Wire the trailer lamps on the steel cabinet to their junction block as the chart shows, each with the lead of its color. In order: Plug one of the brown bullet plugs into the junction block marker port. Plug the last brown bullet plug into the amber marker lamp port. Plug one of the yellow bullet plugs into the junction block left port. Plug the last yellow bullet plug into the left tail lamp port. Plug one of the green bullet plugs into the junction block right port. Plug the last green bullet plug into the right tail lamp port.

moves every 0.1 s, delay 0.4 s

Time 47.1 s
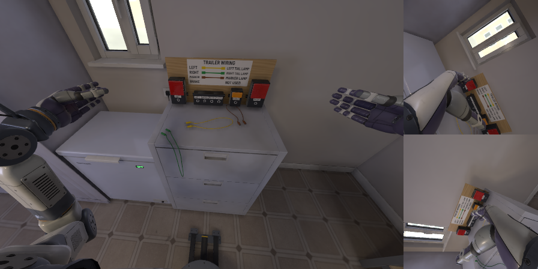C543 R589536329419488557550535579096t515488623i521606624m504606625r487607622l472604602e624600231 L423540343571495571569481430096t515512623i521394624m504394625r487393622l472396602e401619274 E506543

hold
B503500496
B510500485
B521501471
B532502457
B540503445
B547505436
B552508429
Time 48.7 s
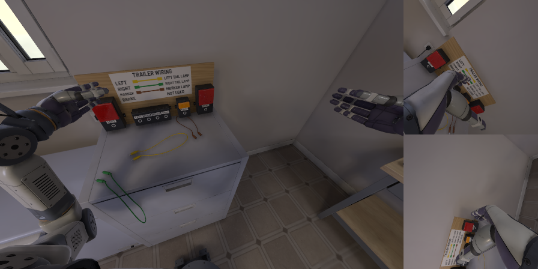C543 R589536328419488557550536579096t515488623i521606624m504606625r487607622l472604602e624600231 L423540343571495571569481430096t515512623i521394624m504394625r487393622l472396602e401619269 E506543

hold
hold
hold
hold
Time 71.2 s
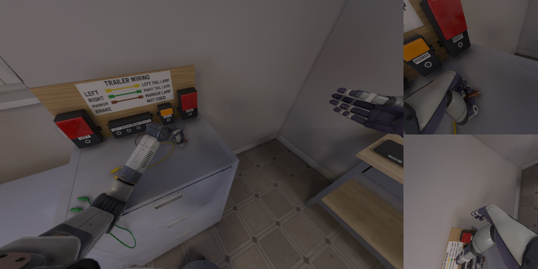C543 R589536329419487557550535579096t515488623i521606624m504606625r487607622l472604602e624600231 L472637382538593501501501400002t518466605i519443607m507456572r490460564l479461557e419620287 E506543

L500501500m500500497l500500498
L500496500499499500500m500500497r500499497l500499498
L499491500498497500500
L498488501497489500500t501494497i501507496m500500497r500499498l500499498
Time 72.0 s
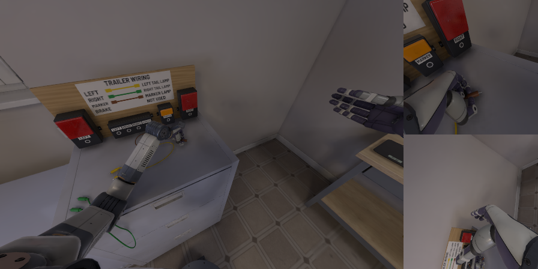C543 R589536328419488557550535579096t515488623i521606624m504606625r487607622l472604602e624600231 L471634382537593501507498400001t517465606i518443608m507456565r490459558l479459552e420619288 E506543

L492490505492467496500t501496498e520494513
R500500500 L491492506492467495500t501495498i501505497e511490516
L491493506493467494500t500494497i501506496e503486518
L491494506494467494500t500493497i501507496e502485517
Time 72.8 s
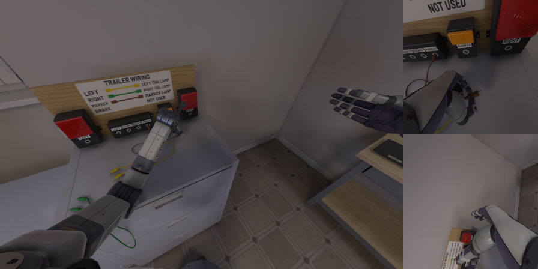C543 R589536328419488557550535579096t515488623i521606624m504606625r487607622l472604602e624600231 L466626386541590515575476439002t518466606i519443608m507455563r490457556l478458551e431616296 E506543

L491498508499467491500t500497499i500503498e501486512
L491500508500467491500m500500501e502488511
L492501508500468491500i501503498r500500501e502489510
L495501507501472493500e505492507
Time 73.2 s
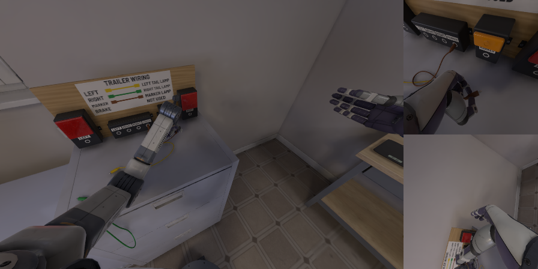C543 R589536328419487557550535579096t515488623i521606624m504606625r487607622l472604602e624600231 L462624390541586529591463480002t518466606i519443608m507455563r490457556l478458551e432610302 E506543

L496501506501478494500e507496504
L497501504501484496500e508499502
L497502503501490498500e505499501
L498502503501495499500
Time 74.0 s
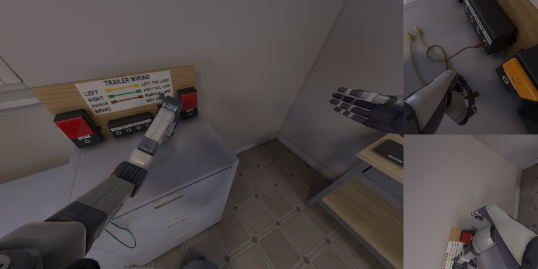C543 R589536328419488557550535579096t515488623i521606624m504606625r487607622l472604602e624600231 L457625396528579554577448537002t518466606i519443608m507455564r490457557l478458551e435604308 E506543

hold
L496500507499499500500
L492500515499498499500
L489499523499497499500
L487500525499497499500
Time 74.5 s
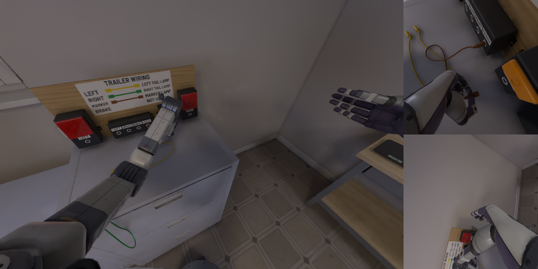C543 R589536328419488557550535579096t515488623i521606624m504606625r487607622l472604602e624600231 L457625396528579555576447537002t518466606i519443608m507455564r490457557l478458551e435603308 E506543

L488499523499498499500t501497498i500504498l500500501
L491499517499498500500t501496498i500505498
L494499512t502495497i501505497r500500499l501500500
L496499508t501496498i501505498m500500499l500500499
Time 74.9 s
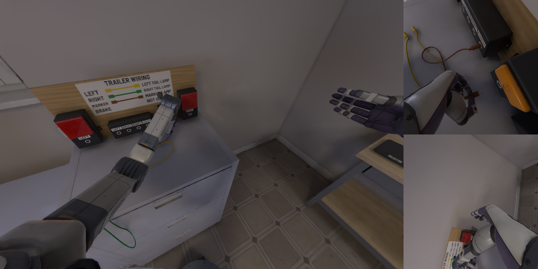C543 R589536328419488557550535579096t515488623i521606624m504606625r487607622l472604602e624600231 L453625403527579554575447540002t518466606i519443608m507455564r490457557l478458551e437597313 E506543

L497500506t501497499i501503498
L497500505m499500500
L498500504t500497499m500500501l501500501
L498500504r500500501
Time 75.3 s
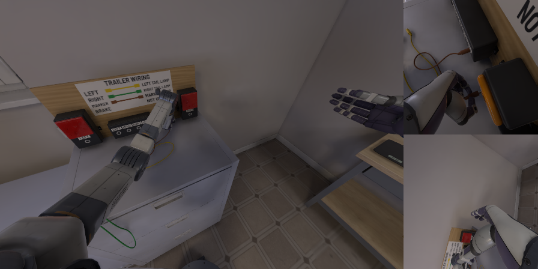C543 R589536328419488557550535579096t515488623i521606624m504606625r487607622l472604602e624600231 L450625410526580554574447542002t519466606i519443608m507455564r490457557l478458552e438591316 E506543

Lt501496498i501504498
Lt501495498i500505498r500500499
Li500506497m500500499l500500499
Lt502494497i501507496
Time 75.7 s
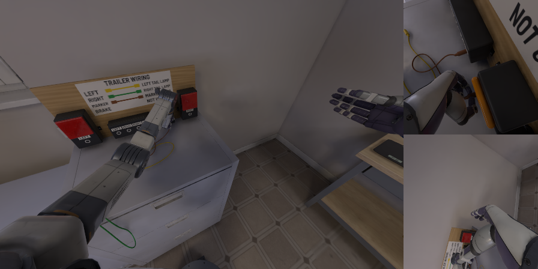C543 R589536328419487557550535579096t515488623i521606624m504606625r487607622l472604602e624600231 L449625411526580554574447542002t518466606i519443608m506455564r490457556l478458551e439589317 E506543

Lt502493497i502508496
L499501502500499500500t503487493i503513492m500500501r500500501l500500501
L498501503500497500500t503480488i504519487
L498501504500496500500t503479487i504519486m499500500l501500500
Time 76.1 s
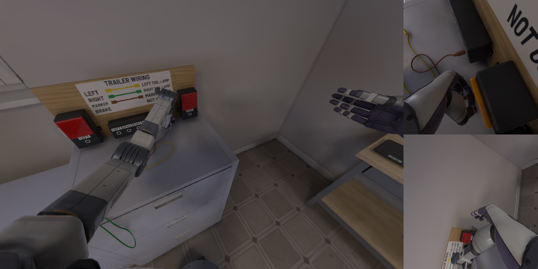C543 R589536328419487557550535579096t515488623i521606624m504606625r487607622l472604602e624600231 L449625412526580554574447542002t518466606i518443608m507455563r490457556l478458551e439589317 E506543

L497501505500496500500t503478487i505520486m500500499r500499499
L496501506500496500500
L494500507500496500500
L493501509500496500500
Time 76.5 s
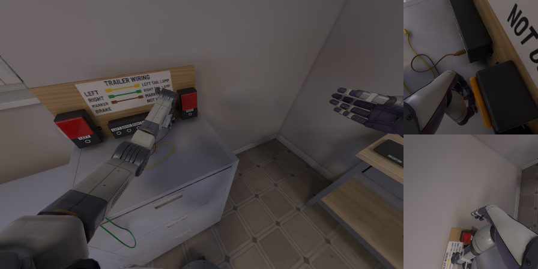C543 R589536328419487557550535579096t515488623i521606624m504606625r487607622l472604602e624600231 L449625412526580554573447543002t518466606i518443608m507455564r490457557l478458552e439588318 E506543

L492501510
L492501511
L490501512500502500500
L489501511500504500500
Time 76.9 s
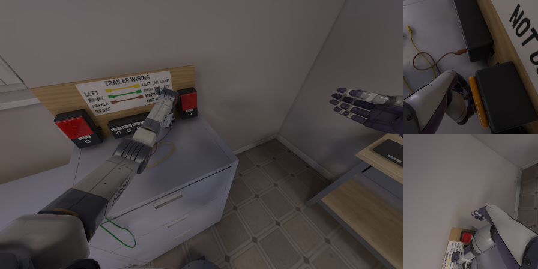C543 R589536329419487557550535579096t515488623i521606624m504606625r487607622l472604602e623600232 L449625414522580556571447547000t517464606i518443608m507455563r490457556l479458551e441585320 E506543

L489500509500507500500
L492500505
L497501500500501500500
L501500495500498500500
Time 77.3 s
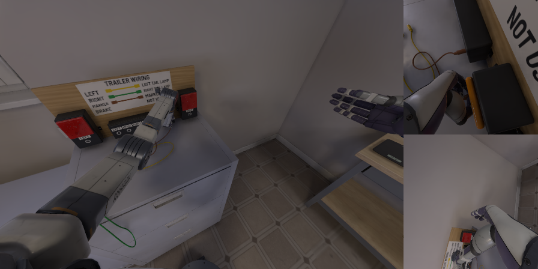C542 R589536329419487557550535579096t515488623i521606624m504606625r487607622l472604602e623600232 L448625416523580555571447547000t514464605i518443608m507455563r490457556l479458551e441582321 E506543

L501500494
L501500494t504479486
hold
hold
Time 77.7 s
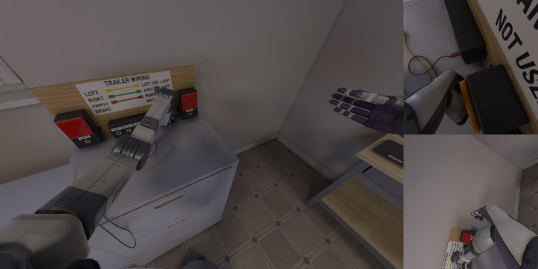C543 R589536328419488557550535579096t515488623i521606624m504606625r487607622l472604602e624600231 L447625415525580555573447544000t515464606i518444608m507455563r490457556l479458551e441584319 E506543

hold
L500498498500500500500
hold
hold
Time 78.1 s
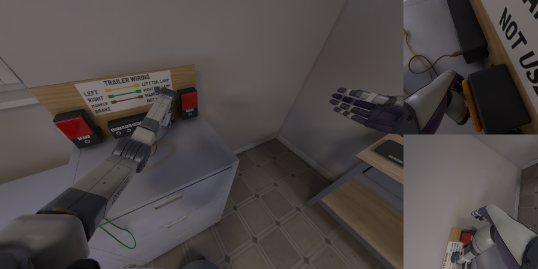C543 R589536328419488557550536579096t515488623i521606624m504606625r487607622l472604602e624600230 L448625414525580555573447544000t516465606i519444608m507455563r490457556l479458551e441585318 E506543

hold
L500499499
hold
hold
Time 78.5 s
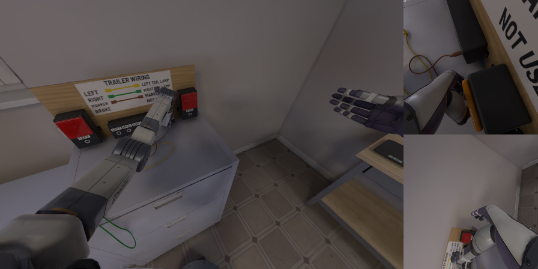C543 R589536328419488557550535579096t515488623i521606624m504606625r487607622l472604602e624600231 L448625414525580554573447544000t516464606i518444608m507455563r490457556l479458551e441585319 E506543

R499500499
L500500499
hold
hold
R500500499
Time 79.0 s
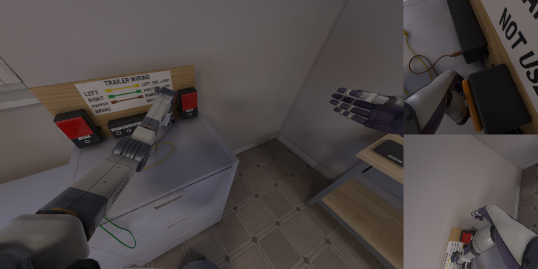C543 R589536328419488557550535579096t515488623i521606624m504606625r487607622l472604602e624600231 L448625415525580555573447544000t516464606i518444608m507455563r490457556l479458551e441584319 E506543

hold
Lt502488493i503512493
Lt500499499i500502499
Lt500502500i500498500
Lt500504501i499496500
L500500500t500507500i499492499m500501502r500501502l500501501
Lt501507500i499492499m500501506r500502503l500501503
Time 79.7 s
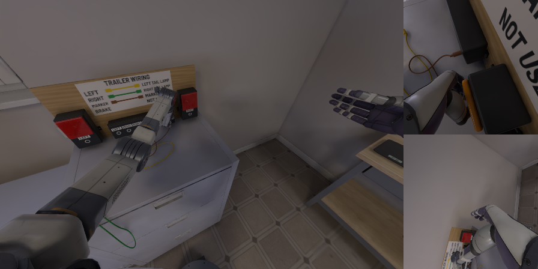C543 R588536328419488557550535579096t515488623i521606624m504606625r487607622l472604602e624600231 L448625415525580555573447544001t516465606i518444608m507455563r490457556l479458551e441584319 E506543

Lt501502500i499495500r500502506l500501503
Li500499500m500500506r500500504l501501505
L500496497t501498500i500501500m500500506r500501503l500501503
L501489491500499500500r500500502l500500503
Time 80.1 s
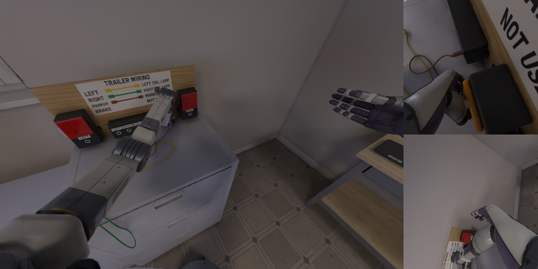C543 R588536328419487557550535579096t515488623i521606624m504606625r487607622l472604602e624600231 L448625415525580555573447544009t516471607i518437608m507456564r490457557l478459552e441585319 E506543

L500482484499503501500r500500502l500500502
L497478478499512503500r500500502
L493475471498521505500r500500502l500500501
L488474463498527506500l500500501
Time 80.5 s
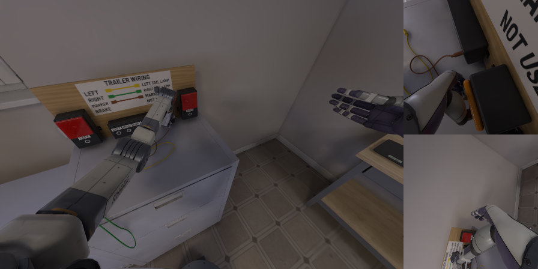C543 R588536328419488557550535579096t515488623i521606624m504606625r487607622l472604602e624600231 L448624414525580555573447544011t517471607i517435608m507456572r490459562l478460556e440585319 E506543

L484474457498530507500r500501501
L482475454499530508500r500501501e443509479
L481477453500530508500e429494478
L480479450500529507500l501501501e424485474
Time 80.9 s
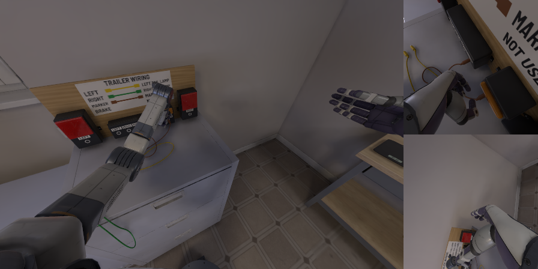C543 R588536328419487557550535579096t515488623i521606624m504606625r487607622l472604602e624600231 L446615404531582548582452530010t517471607i517435608m507456574r490459565l478460558e434592315 E506543

L479480449501529507500e426478469
L479481450501529507500e429470464
L478482451502530507500e431462457
L478484451503532506500e436461449
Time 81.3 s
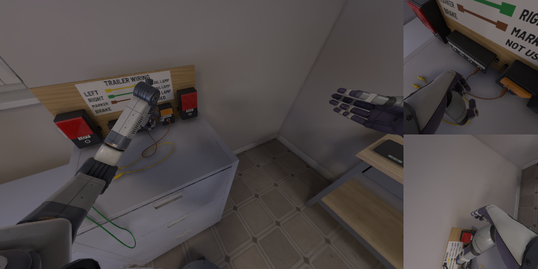C543 R588536328419487557550535579096t515488623i521606624m504606625r487607622l472604602e624600231 L438604382539587532592463489010t517471607i517435608m507456574r490460566l478461559e404595304 E506543

L479486453504532505500
L481487457505533505500
L485489466505531505500e464463444
L490492477505526504500
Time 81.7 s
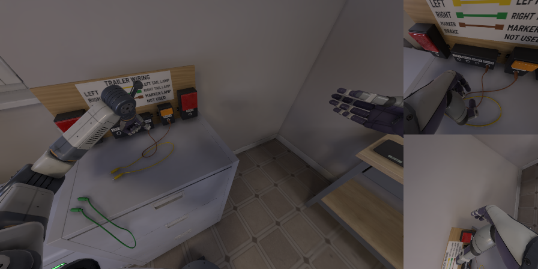C543 R588536328419488557550535579096t515488623i521606624m504606625r487607622l472604602e624600231 L431598364540589521585473456010t517471607i517435608m507456574r490460566l479461560e383585292 E506543

L494495487504519502500
L496497493502512501500
L497498496501506500500
hold
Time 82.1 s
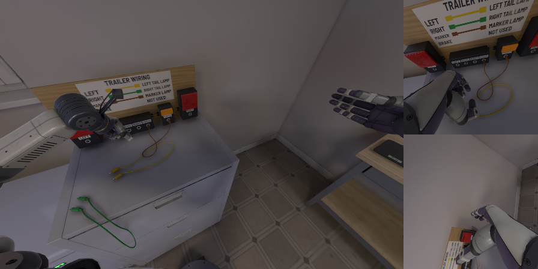C543 R588536328419488557550535579096t515488623i521606624m504606625r487607622l472604602e624600231 L424593348539592510560483422010t517471607i517435608m507456574r490460566l479461560e364571270 E506543

hold
hold
hold
hold
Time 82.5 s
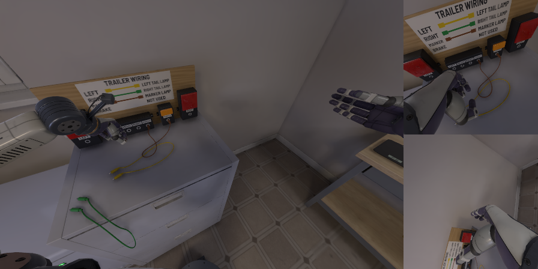C543 R588536328419487557550535579096t515488623i521606624m504606625r487607622l472604602e624600231 L422592344539592507548486413010t517471607i517435608m507456574r490460566l479461560e359559259 E506543

hold
B500499501
B500499506
L501500500 B500500513
B500501521
B500500529
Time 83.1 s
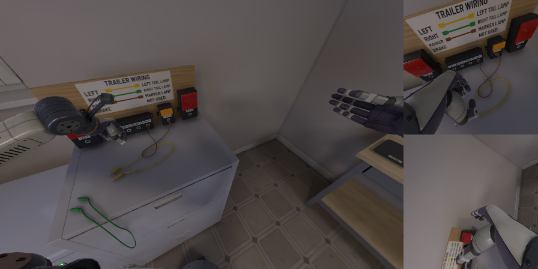C543 R588536328419488557550535579096t515488623i521606624m504606625r487607622l472604602e624600231 L422592344539592507548486413010t517471607i517435608m507456574r490460566l479461560e359558259 E506543

B501500536
B500500542
B500500549
B500500554
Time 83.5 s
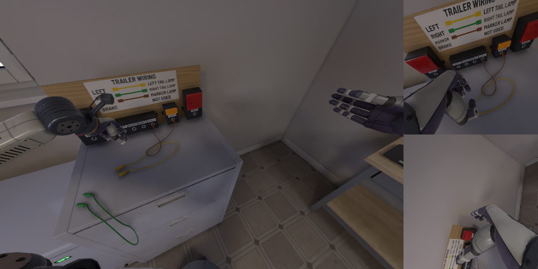C543 R588536328419487557550535579096t515488623i521606624m504606625r487607622l472604602e624600230 L422592344539592507548486413010t517471607i517435608m507456574r490460566l479461560e359559260 E506543

B500500560
B500500565
B500500570
B501500574
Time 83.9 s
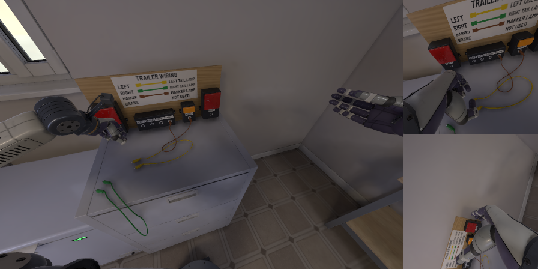C543 R588536328419487557550535579096t515488623i521606624m504606625r487607622l472604602e624600228 L422592344539592507548486413010t517471607i517435608m507456574r490460566l479461560e359559262 E506543

B501500577
B500500579
B500500581
B500500583
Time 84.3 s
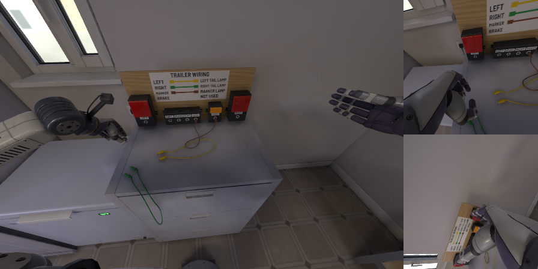C543 R588536328419488557550535579096t515488623i521606624m504606625r487607622l472604602e624600227 L422592344539592507548486413010t517471607i517435608m507456574r490460566l479461560e360558262 E506543

B500500583
B500500583
B501500584
B501500583
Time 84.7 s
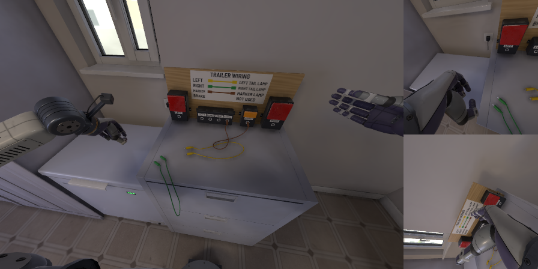C543 R588536328419488557550535579096t515488623i521606624m504606625r487607622l472604602e624600227 L422592344539592507548486413010t517471607i517435608m507456574r490460566l479461560e360558263 E506543

B500500580
B500500578
B500500574
B501500570
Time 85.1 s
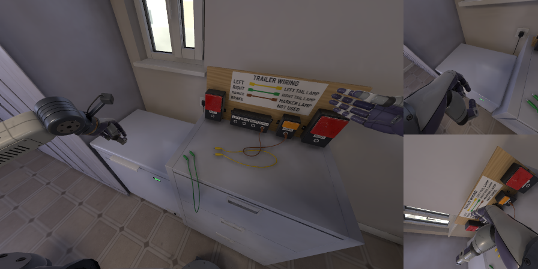C543 R588536328419487557550535579096t515488623i521606624m504606625r487607622l472604602e624600227 L422592344539592507548486413010t517471607i517435608m507456574r490460566l479461560e360558263 E506543

R501500500 B501500567
B500499562
B500500555
B500500548
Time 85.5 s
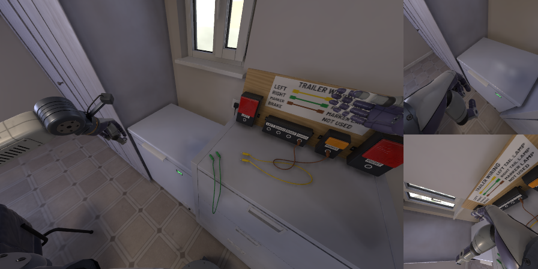C543 R588536328419487557550535579096t515488623i521606624m504606625r487607622l472604602e624600231 L422592344539592507548486413010t517471607i517435608m507456574r490460566l479461560e359558259 E506543

B500500543
B500500536
B500500530
B500500522
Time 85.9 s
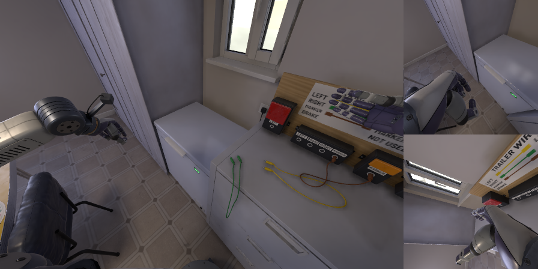C543 R588536328419487557550535579096t515488623i521606624m504606625r487607622l472604602e624600229 L422592344539592507548486413010t517471607i517435608m507456574r490460566l479461560e359558261 E506543

B500500514
B500500507
hold
hold
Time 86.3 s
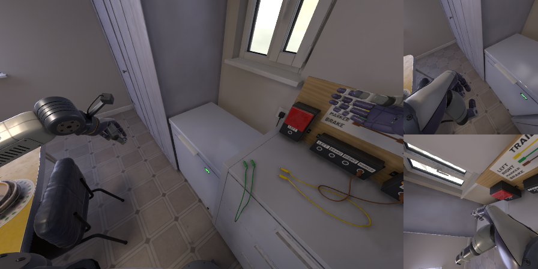C543 R588536328419488557550535579096t515488623i521606624m504606625r487607622l472604602e624600231 L422592344539592507548486413010t517471607i517435608m507456574r490460566l479461560e359558259 E506543

hold
hold
hold
E496500
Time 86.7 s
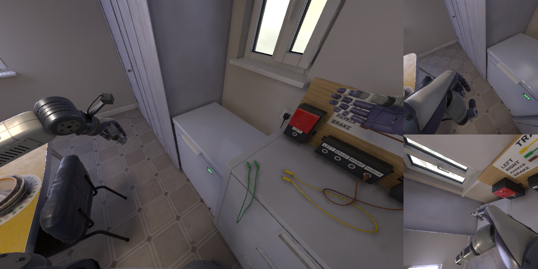C543 R588536328419487557550535579096t515488623i521606624m504606625r487607622l472604602e624600231 L422592344539592507548486413010t517471607i517435608m507456574r490460566l479461560e359559259 E506543

E479501
E450502
E416504
E386505
E365506
